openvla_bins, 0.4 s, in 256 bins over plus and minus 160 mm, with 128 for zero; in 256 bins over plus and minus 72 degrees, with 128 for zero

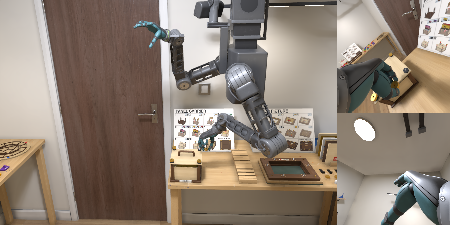R -121 -382 1490, -60 59 -54, -51 -81 -31, 96, tips 15 -12 123, 21 106 124, 4 106 125, -13 107 122. L 224 211 1771, 2 94 35, 96 8 -27, 17, tips 15 -30 124, 24 -62 125, 6 -63 125, -10 -43 56. Base. Camera 992, -3 -94 -35

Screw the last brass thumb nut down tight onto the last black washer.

128 128 128 128 128 128 255 128 128 128 128 128 128 128 128 128 128 128 128 112 116 146 128 102 118 5 128 128 128 128 128 128 128 128 128 128 128 128 128 128 128
